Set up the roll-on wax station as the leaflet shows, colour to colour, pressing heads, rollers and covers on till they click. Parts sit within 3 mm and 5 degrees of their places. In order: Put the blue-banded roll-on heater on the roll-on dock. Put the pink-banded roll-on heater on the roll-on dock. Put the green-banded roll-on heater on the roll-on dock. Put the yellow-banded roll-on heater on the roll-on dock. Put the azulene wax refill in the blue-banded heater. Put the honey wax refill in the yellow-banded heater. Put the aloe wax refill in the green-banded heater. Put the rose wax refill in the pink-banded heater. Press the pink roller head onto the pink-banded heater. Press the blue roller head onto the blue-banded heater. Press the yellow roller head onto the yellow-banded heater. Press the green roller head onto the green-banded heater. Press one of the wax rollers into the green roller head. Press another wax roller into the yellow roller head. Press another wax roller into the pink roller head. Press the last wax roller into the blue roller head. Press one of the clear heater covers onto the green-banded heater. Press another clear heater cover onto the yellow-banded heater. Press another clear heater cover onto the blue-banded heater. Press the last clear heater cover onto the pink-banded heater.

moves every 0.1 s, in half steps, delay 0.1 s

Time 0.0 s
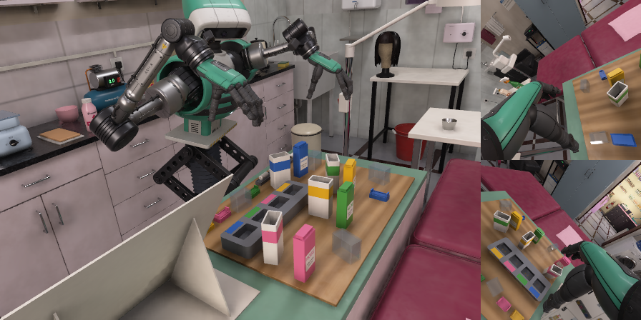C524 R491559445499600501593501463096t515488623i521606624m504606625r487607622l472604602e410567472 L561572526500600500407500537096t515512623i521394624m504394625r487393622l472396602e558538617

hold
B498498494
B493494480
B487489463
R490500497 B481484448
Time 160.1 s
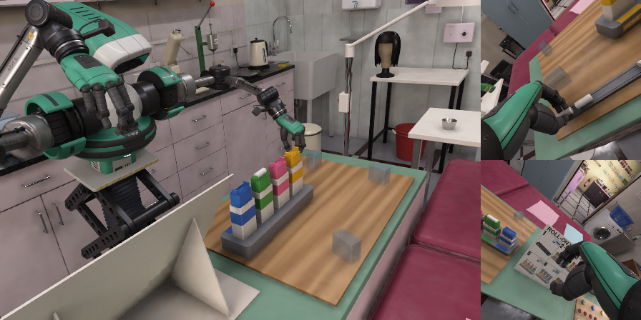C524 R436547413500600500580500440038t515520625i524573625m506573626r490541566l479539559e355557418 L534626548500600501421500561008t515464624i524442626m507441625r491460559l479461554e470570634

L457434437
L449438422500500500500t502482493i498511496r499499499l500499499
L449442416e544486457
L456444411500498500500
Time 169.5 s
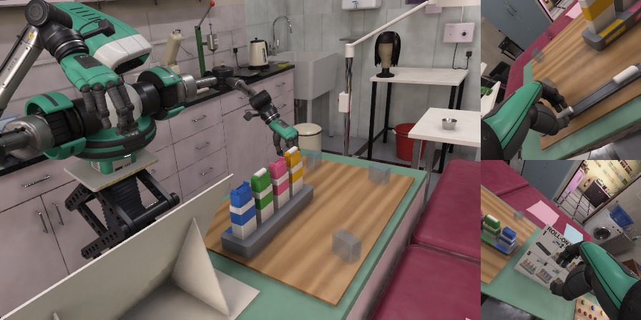C524 R436547413500600500580500440038t515520625i524573625m506573626r490541566l479539559e355558418 L527628538500600501421500561012t515467624i524439625m506440625r490459566l478461559e474570631

Lt500501500i500505500m500499500
Lt500495498i499502499m500502498
Lt501487496i499505498m500506497r500500497l500500498
Lt502479493i498507497m500509496l501500497
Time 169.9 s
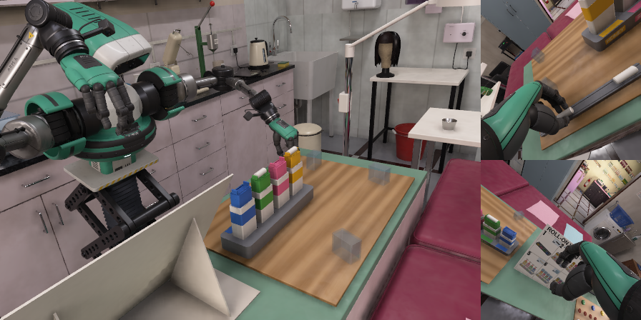C524 R436547413500600500580500440038t515520625i524573625m506573626r490541566l479539559e355558418 L527628538500600501421500561010t515466624i524441625m506441625r490459566l478461559e474570631

hold
Li498509497m499509496r500500497l501499497
hold
Lr500500497l500500498
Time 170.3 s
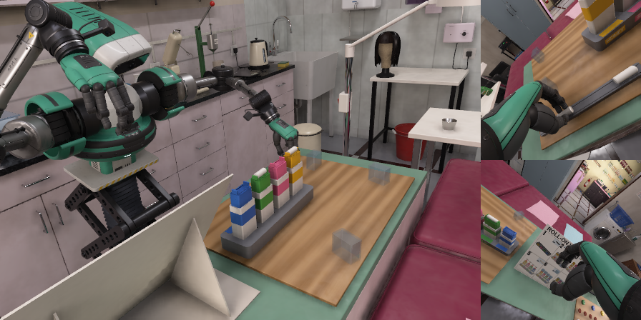C524 R436547413500600500580500440038t515520625i524573625m506573626r490541566l479539559e355558418 L527628538500600501421500561008t515464624i523441625m506442625r490459562l479460556e473570631

Lt502482493r499500497l500500498
hold
L500496500r500499497l500499498
L498474501
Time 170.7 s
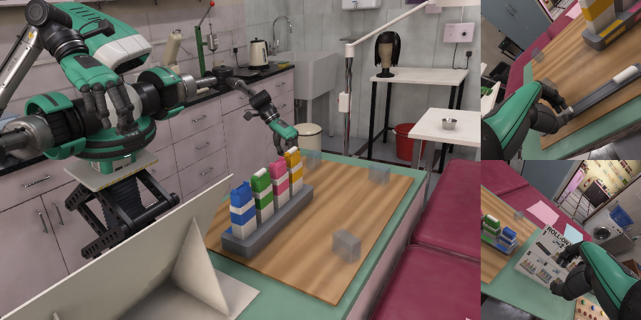C524 R436547413500600500580500440038t515520625i524573625m506573626r490541566l479539559e355558418 L527628538500600501421500561008t515464624i523441625m506442625r490460559l479460554e473570631

L497446497
L485424480r500499498l500499498
L472418461
L458426441
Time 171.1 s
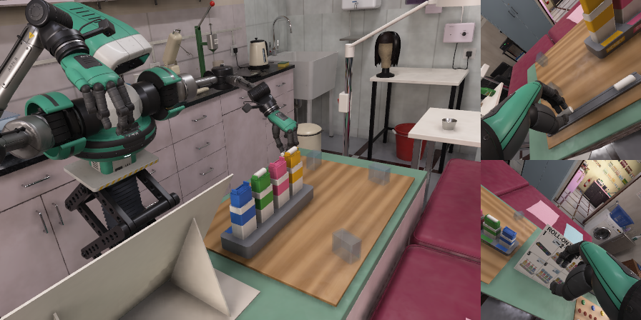C524 R436547413500600500580500440038t515520625i524573625m506573626r490541566l479539559e355558418 L525616536500600500421500561007t515464624i523441625m506442625r490458557l478459551e475569629

L449440427e540482456
L447452417500502500500
L450456412
L457460407
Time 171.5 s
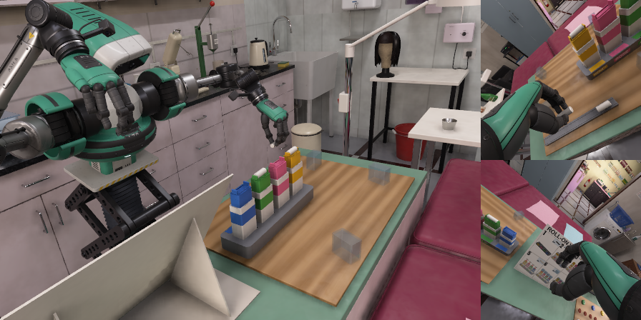C524 R436547413500600500580500440038t515520625i524573625m506573626r490541566l479539559e356558418 L515604520501600501421500562007t515464624i523441625m506442625r490458556l478459551e484565618

L469460405
L482462400
L493464396e531472400
L506468396498502501500e522472399
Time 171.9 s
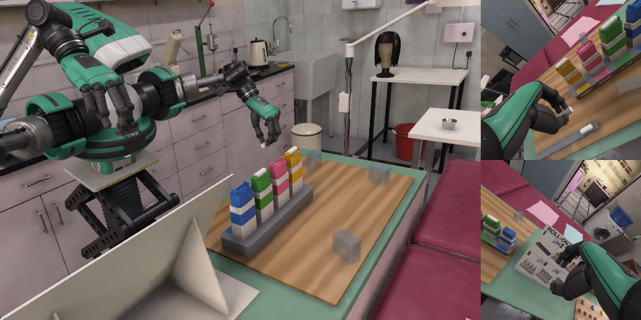C524 R436547413500600500580500440038t515520625i524573625m506573626r490541566l479539559e355558418 L509596500500600501421500562007t515464624i523441625m506442625r490458556l478459551e492560597

L512468396
L517470397
L517470397
L517474405
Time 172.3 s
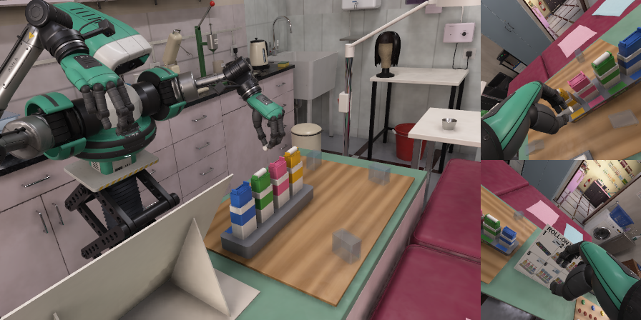C524 R436547413500600500580500440038t515520625i524573625m506573626r490541566l479539559e355558418 L511590481500600501422499562007t515464624i523441625m506442625r490458556l478459551e493557581

L514478414
L512492438
L508508461
L505512483
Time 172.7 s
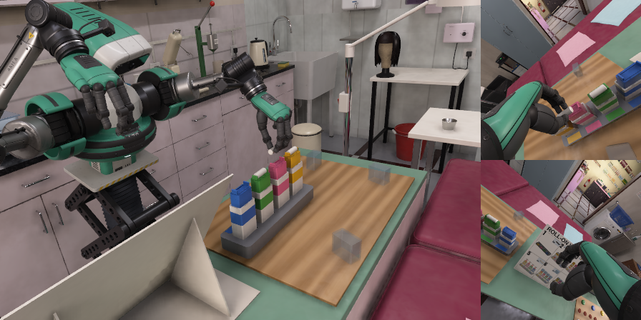C524 R436547413500600500580500440038t515520625i524573625m506573626r490541566l479539559e355558418 L513586463500600501422499562007t515464624i523441625m506442625r490458556l478459551e491555563

hold
Lt501483493r499499500
L501498502
hold
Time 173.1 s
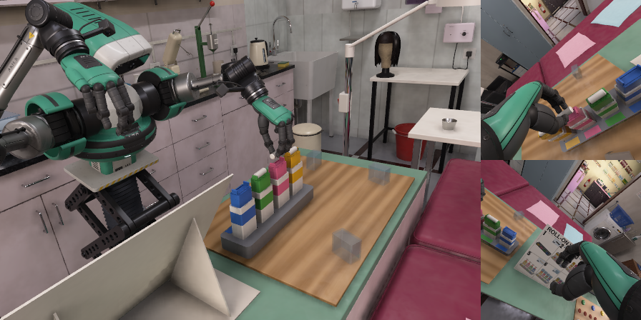C524 R436547413500600500580500440038t515520625i524573625m506573626r490541566l479539559e355558418 L514588461500600500422500562007t515464624i523441625m506442625r490458556l478459551e491555561

hold
L504502501501504502500
L506506500499506503500e501498508
L504508501e501500504
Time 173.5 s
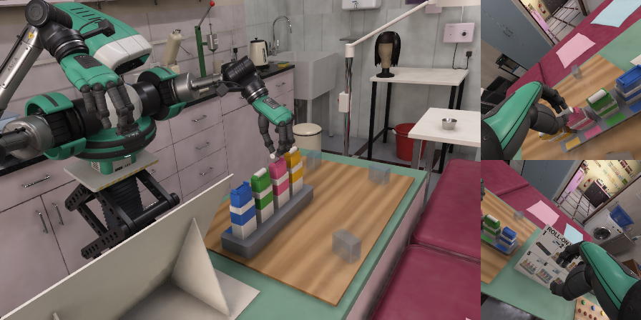C524 R436547413500600500580500440038t515520625i524573625m506573626r490541566l479539559e355558418 L514588461500600500422500563007t515464624i523441625m506442625r490457556l478459551e491556561

L501508502e501502504
L498510501
L500510500
L500512500
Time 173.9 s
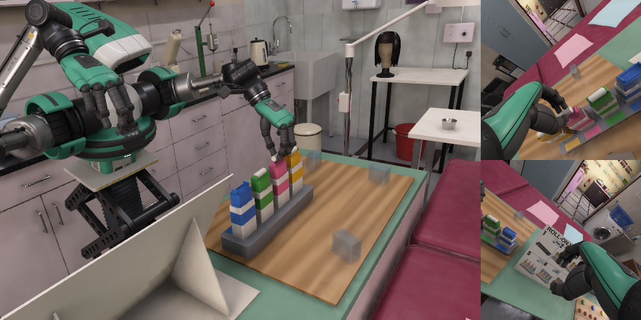C524 R436547413500600500580500440038t515520625i524573625m506573626r490541566l479539559e355557418 L515590461499600500423499564007t515464624i523441625m506442625r490457556l478459551e491556562

L500514500
L500516500
L500520500
L500520500
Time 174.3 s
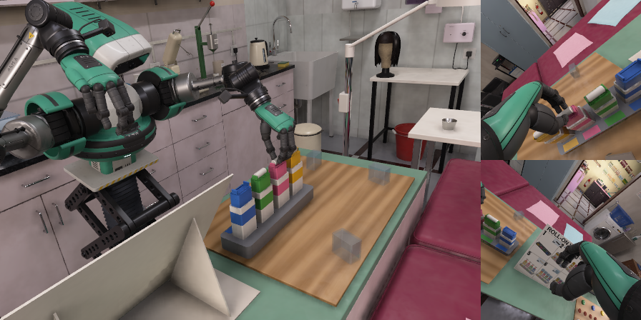C524 R436547413500600500580500440038t515520625i524573625m506573626r490541566l479539559e355558418 L515593461499600500423499564007t515464624i523441625m506442625r490457556l478459551e491557562

L499522503
L501526502
L502528499
Lt502485496i499507498m500507498
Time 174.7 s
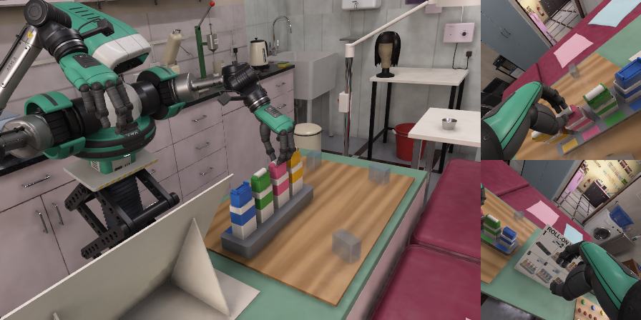C524 R435547413500600500580500440038t515520625i524573625m506573626r490541566l479539559e355557419 L515594461500600498423501564008t515464623i523441625m506442624r490457556l478459551e491558562

L501526502t501491498i500504499m500504499r500500501l500500501
L501518502t501494499i500502499m500503500r500501502l501501502
L500508500r500501503l501501503
L500496500
L501484502r500501503l500501503
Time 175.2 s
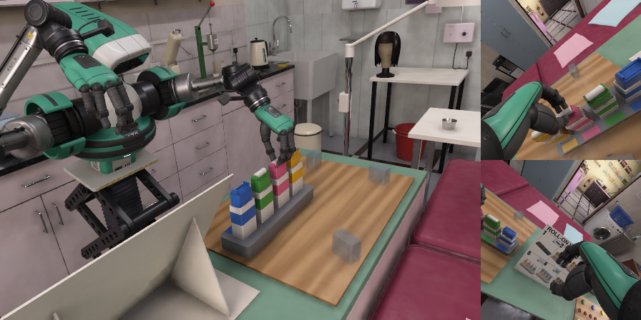C524 R435547413500600500580500440038t515520625i524573625m506573626r490541566l479539559e355558418 L515594461499600499423500564009t515465624i524441625m506442625r490458558l479459552e491558562

L501484502
Lm500504498
hold
hold
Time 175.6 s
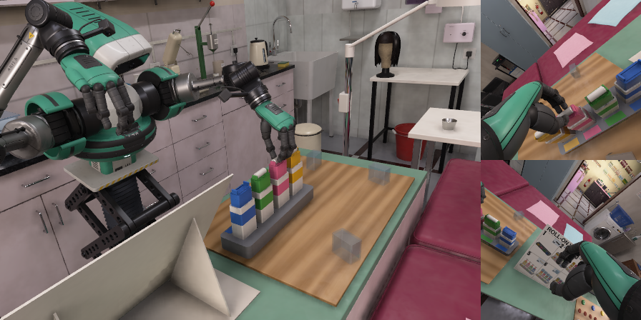C524 R436547413500600500580500440038t515520625i524573625m506573626r490541566l479539559e355557418 L515592461499600500423499564009t515465624i524441625m506442625r490459561l478460555e491557562

hold
hold
hold
L498504501500502500500
L498510501t500495499i500502500m500503499
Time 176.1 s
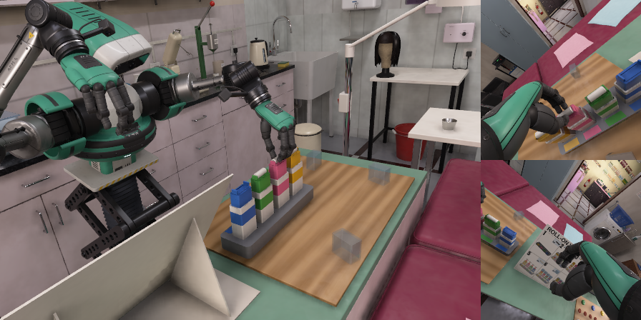C524 R436547413500600500580500440038t515520625i524573625m506573626r490541566l479539559e355557418 L515592461499600500424499564009t515465624i524441625m506442625r490459561l478460555e491557562

L500510500t500498500i500501500m500501500
Lt500501500i500499500m500499500
Lt500501500i500498500m500499500
Lt500502500i500497500m500498500
Lt500502500i500497500m500497500
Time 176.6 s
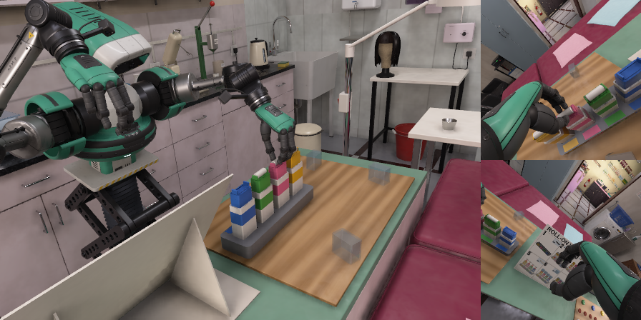C524 R436547413500600500580500440038t515520625i524573625m506573626r490541566l479539559e355557418 L515593461499600500424500565011t515466625i524440625m506441625r490459561l478460555e491558562

Lt500506500i500494500m500493500r500500501l500500501
Lt500507500i500494500m500492500r500500502l500500502
Lr500501503
Lr500501503l501500502
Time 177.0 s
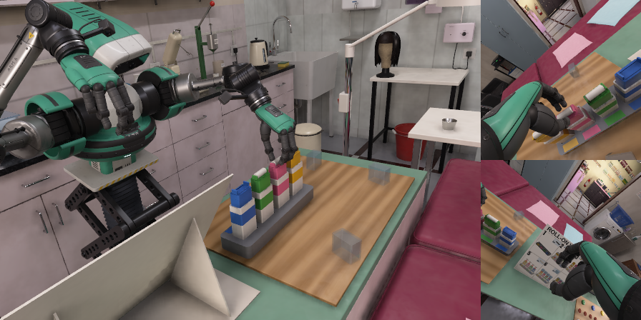C524 R436547413500600500580500440038t515520625i524573625m506573626r490541566l479539559e355557418 L515593461499600500424499565024t515472625i524433625m506434625r490459562l478461557e491558562

L500496500r500500502l501500502
L499474503r500500502
L493454511t500502500i500498500m500498500e498476505
L479460537t500503500i500497500m500497500l500500501e503476533
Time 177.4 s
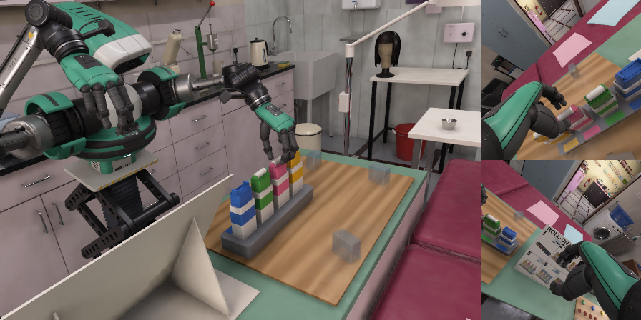C524 R436547413500600500580500440038t515520625i524573625m506573626r490541566l479539559e355558418 L515590461499600500424499565027t515474625i524432625m507432626r490460565l479461559e491556562

L464484568
L457512583500498500500
L456532587
L456546587502498499500
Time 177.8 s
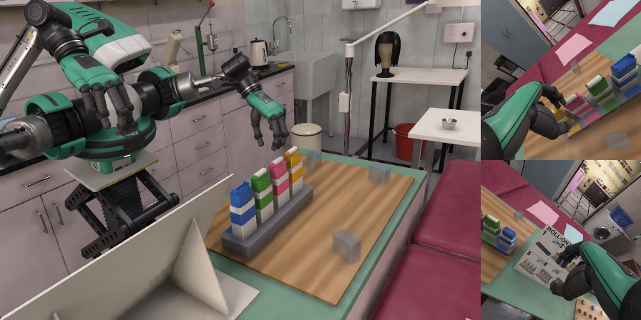C524 R436547413500600500580500440038t515520625i524573625m506573626r490541566l479539559e355558418 L509587472500600499424500565033t515477625i524429625m507429626r490460566l478461559e493555573

L460552586502498499500
L468558585503498501500e492520587
L481564585501498502500
L499570581501498502500
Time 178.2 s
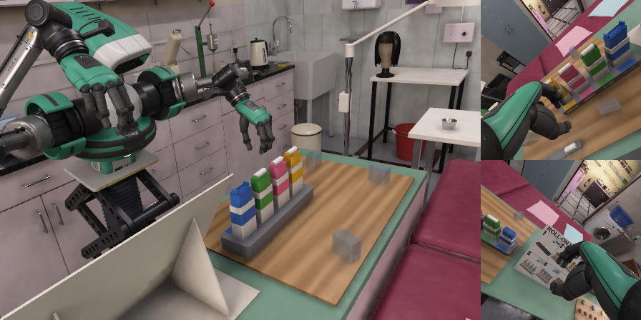C524 R436547413500600500580500440038t515520625i524573625m506573626r490541566l479539559e355558418 L501598490500600499423501563033t515477625i524429625m507429626r490460566l478461560e493560591

L515574573503496501500
L526574561
L528568550
L523556534
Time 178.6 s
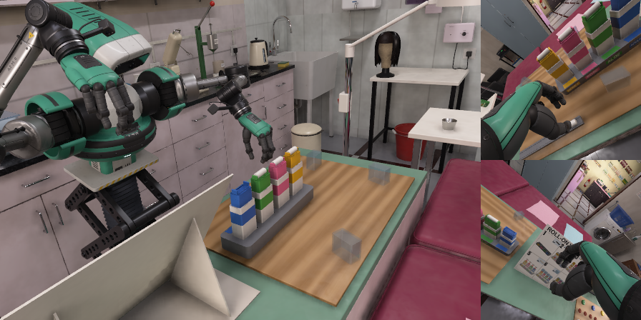C524 R436547413500600500580500440038t515520625i524573625m506573626r490541566l479539559e355558418 L504614507500600500421500562033t515477625i524429625m507429626r490460566l478461560e488568609

L514542521
L505524509499498498500
hold
L500500500500500500500
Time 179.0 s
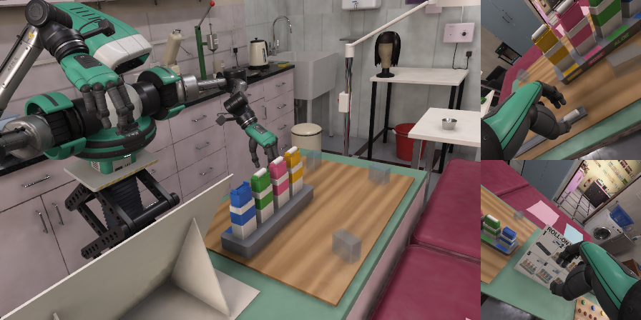C524 R436547413500600500580500440038t515520625i524573625m506573626r490541566l479539559e355558418 L507622511500600500421500561033t515477625i524429625m507429626r490460566l478461560e487570612

hold
hold
L496508499
L493516498
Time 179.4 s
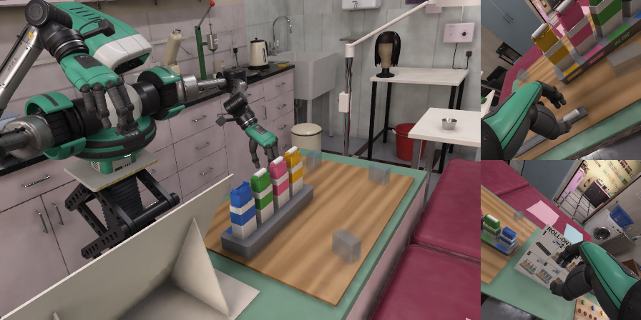C524 R436547413500600500580500440038t515520625i524573625m506573626r490541566l479539559e355558418 L507622511500600500421500561033t515477625i524429625m507429626r490460566l478461560e487570612

L495526498
L497530499t500496500i500502500m500503500
L500522500t500494500i500504500m500506500
L501510502i500504500
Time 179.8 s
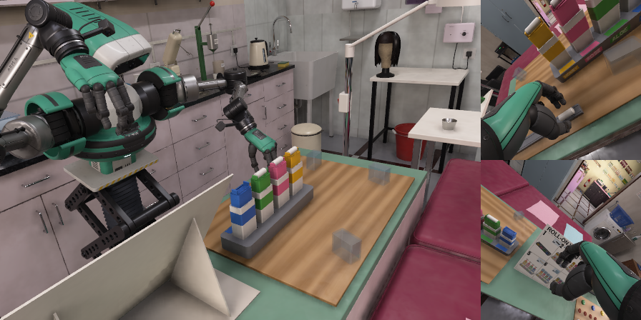C524 R436547413500600500580500440038t515520625i524573625m506573626r490541566l479539559e355558418 L506627510500600500421500562032t515477625i524430625m507429626r490460566l478461560e487571612

Lt500499499i500502500m500501499
Lt500494499i500502500m500502499
Lt500498500m500503500
Lt500497500i500504500
